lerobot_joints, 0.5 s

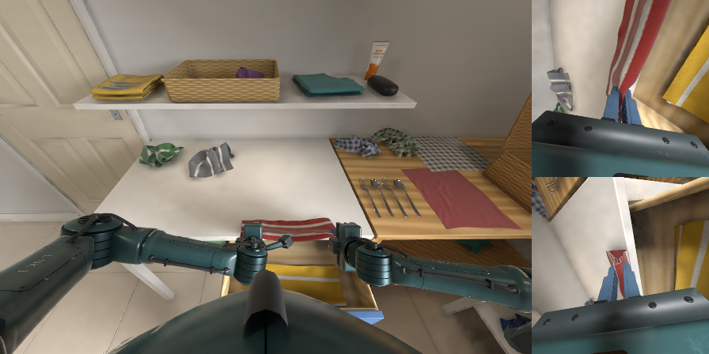R joints 41 58 -86 126 -1 -68 -2, 416 -214 874, 71 0 -70, -70 -1 -71, 11. L joints 55 22 -101 113 6 -90 11, 417 34 874, 71 2 -70, -70 -1 -71, 7. Torso joints 470. Base. Head 0 43. Camera 112 0 1403, 73 0 -68, 0 -100 0
{"right_j1.pos": 41.0, "right_j2.pos": 58.4, "right_j3.pos": -86.4, "right_j4.pos": 125.9, "right_j5.pos": -1.5, "right_j6.pos": -67.6, "right_j7.pos": -1.7, "right_grip.pos": 10, "left_j1.pos": 54.9, "left_j2.pos": 21.8, "left_j3.pos": -101.0, "left_j4.pos": 112.6, "left_j5.pos": 5.6, "left_j6.pos": -90.4, "left_j7.pos": 11.0, "left_grip.pos": 7, "t1.pos": 470.2, "forward.pos": 0.0, "left.pos": 0.0, "turn_left.pos": 0.0, "pan.pos": 0.0, "tilt.pos": 43.0}

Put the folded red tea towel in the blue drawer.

{"right_j1.pos": 51.9, "right_j2.pos": 59.8, "right_j3.pos": -81.3, "right_j4.pos": 129.2, "right_j5.pos": 32.2, "right_j6.pos": -74.9, "right_j7.pos": -14.7, "right_grip.pos": 5, "left_j1.pos": 59.0, "left_j2.pos": 22.0, "left_j3.pos": -89.5, "left_j4.pos": 114.9, "left_j5.pos": 31.0, "left_j6.pos": -93.8, "left_j7.pos": 1.9, "left_grip.pos": 5, "t1.pos": 470.2, "forward.pos": 0.2, "left.pos": 0.0, "turn_left.pos": 0.0, "pan.pos": 0.1, "tilt.pos": 42.8}
